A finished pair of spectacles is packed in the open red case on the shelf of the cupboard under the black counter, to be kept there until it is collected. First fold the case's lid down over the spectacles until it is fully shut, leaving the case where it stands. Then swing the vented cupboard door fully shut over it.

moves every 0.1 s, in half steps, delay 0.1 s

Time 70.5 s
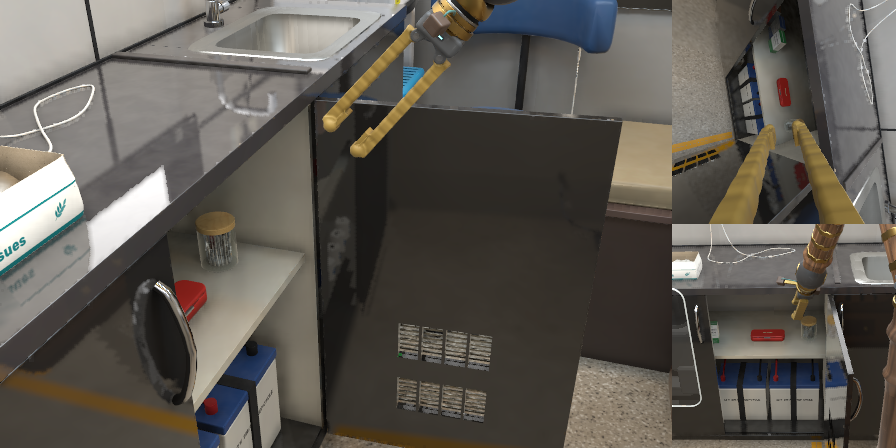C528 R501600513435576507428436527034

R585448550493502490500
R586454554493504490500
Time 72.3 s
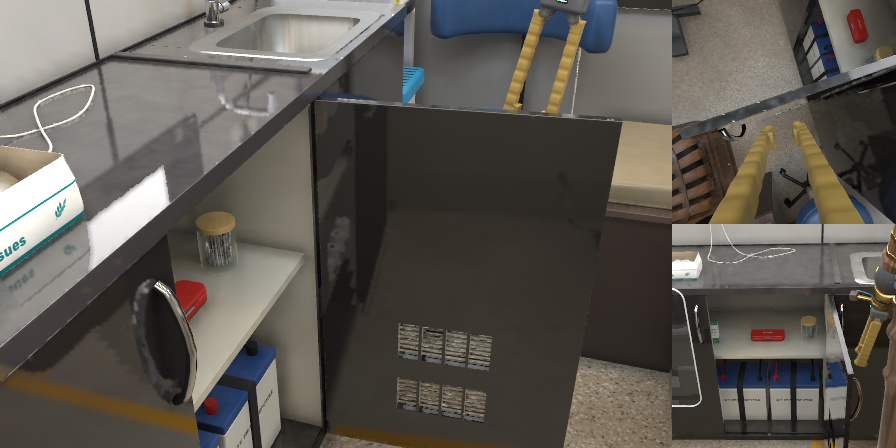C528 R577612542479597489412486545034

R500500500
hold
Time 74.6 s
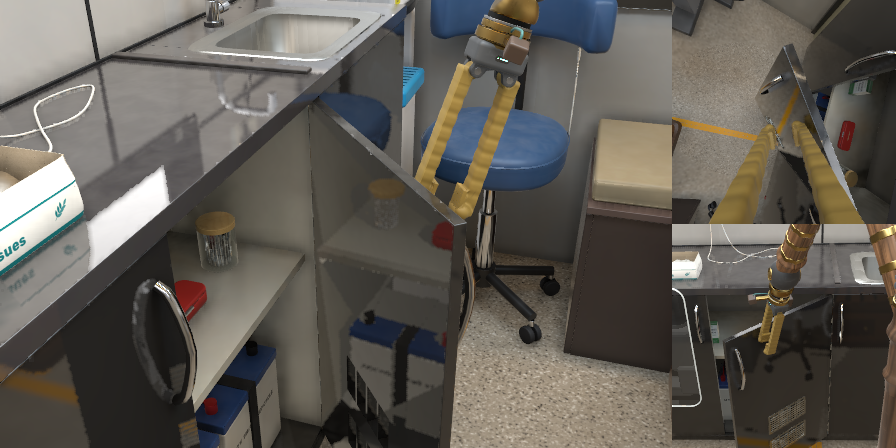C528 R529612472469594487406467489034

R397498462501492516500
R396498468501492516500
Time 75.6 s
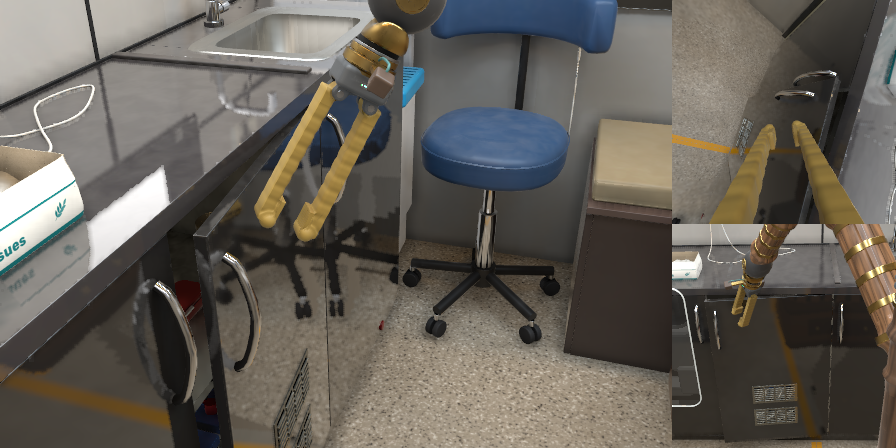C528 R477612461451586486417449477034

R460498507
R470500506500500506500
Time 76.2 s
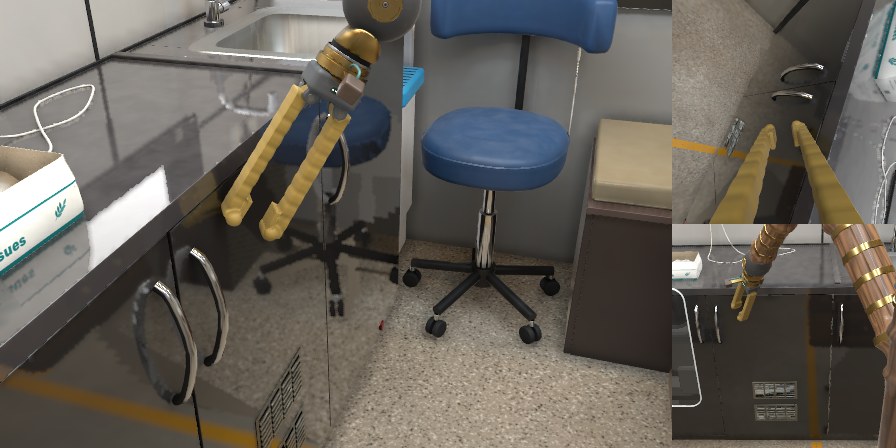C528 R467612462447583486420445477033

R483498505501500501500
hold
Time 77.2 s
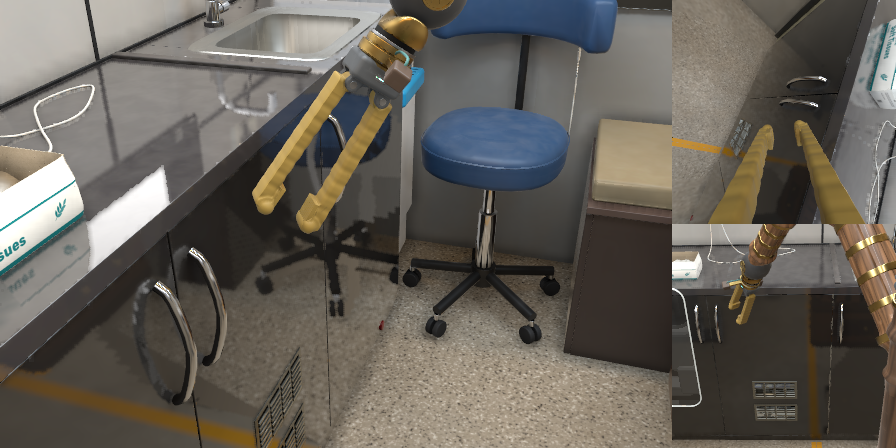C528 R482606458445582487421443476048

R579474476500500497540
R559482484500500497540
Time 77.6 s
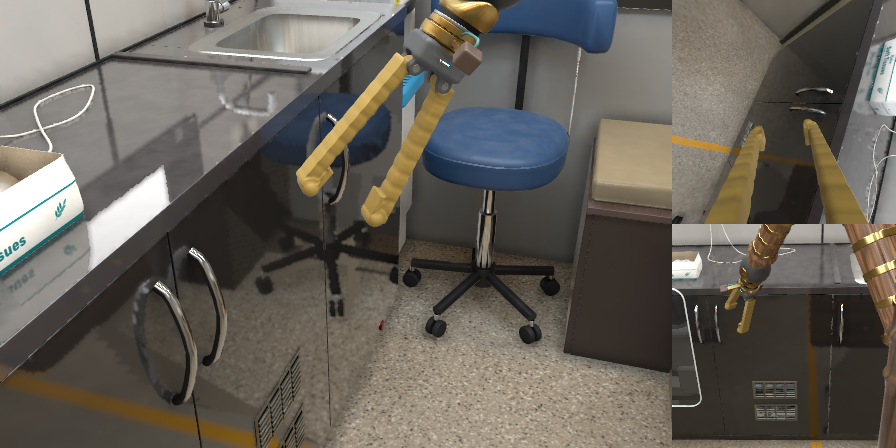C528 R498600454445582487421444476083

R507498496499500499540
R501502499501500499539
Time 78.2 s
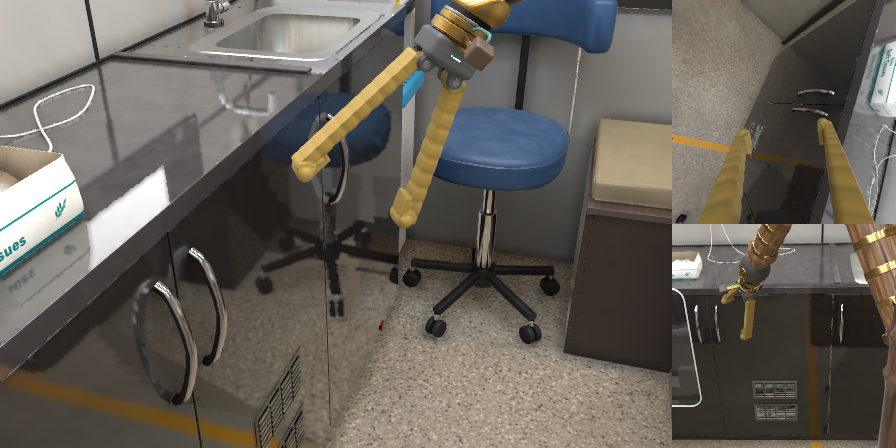C528 R501599453446583487421444476137

hold
hold
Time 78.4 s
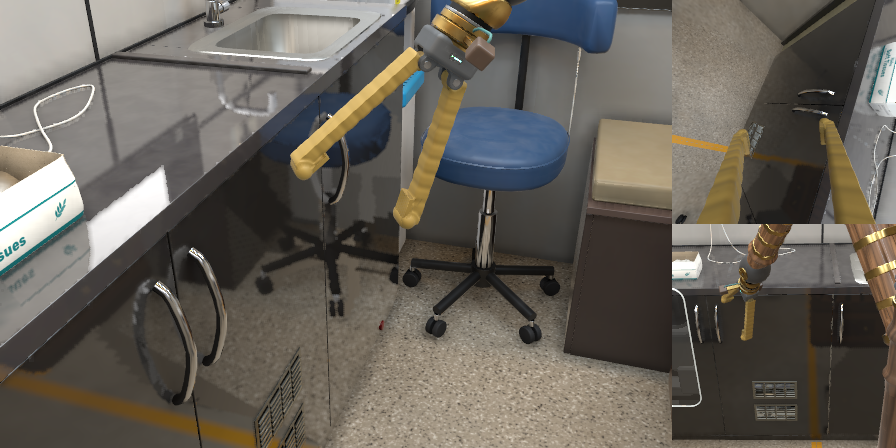C528 R501599453446583486421444476140

hold
hold
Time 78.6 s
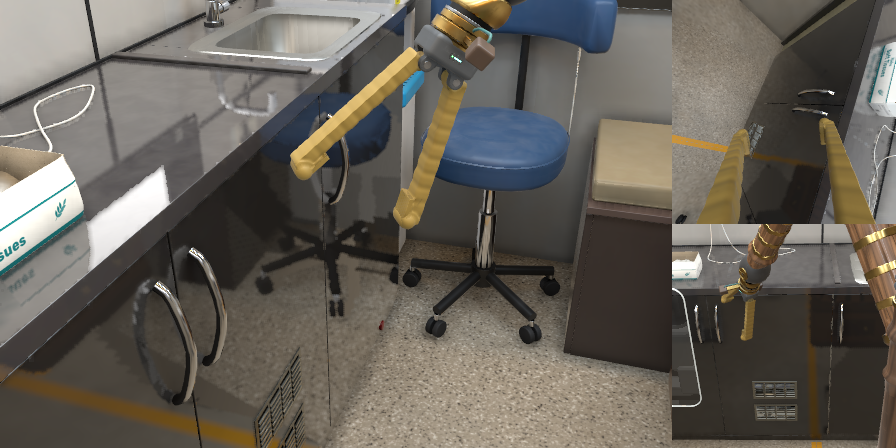C528 R501599453446583486421444476140

hold
hold
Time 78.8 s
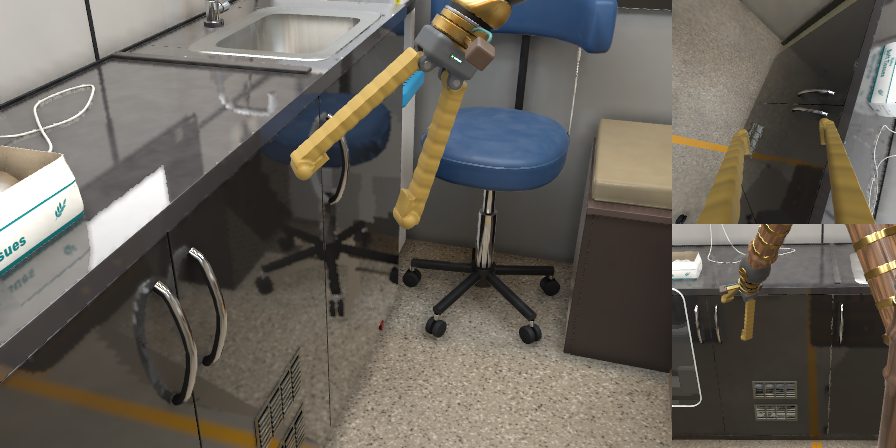C528 R501599453446583486421444476140

hold
hold
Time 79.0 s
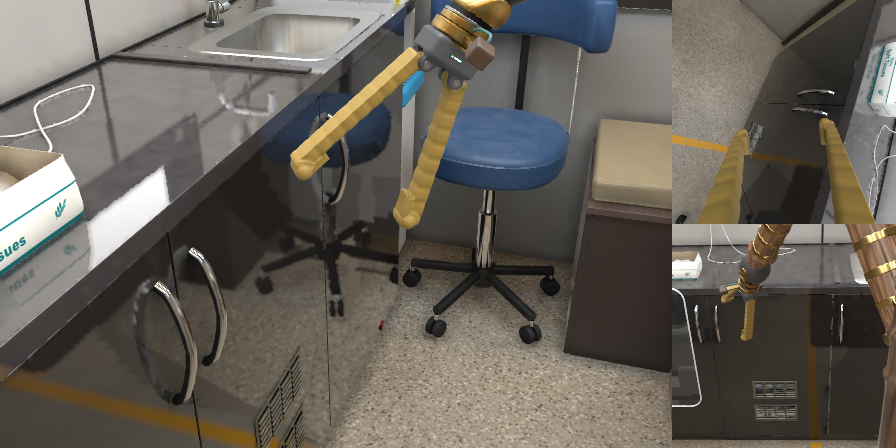C528 R501599453446583486421444476140

done
